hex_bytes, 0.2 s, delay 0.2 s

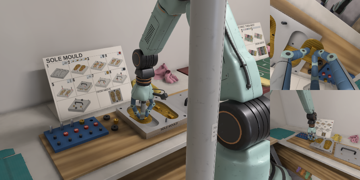R 43 556 897, -1 100 0, -82 -1 -57, 7, tips 0 -24 145, 5 2 146, -5 2 145. Base. Camera 657, 1 44 90, 100 -3 0

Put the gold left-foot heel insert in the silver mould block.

7EB7A18C8800800800E20800800800800800800800800800800800800
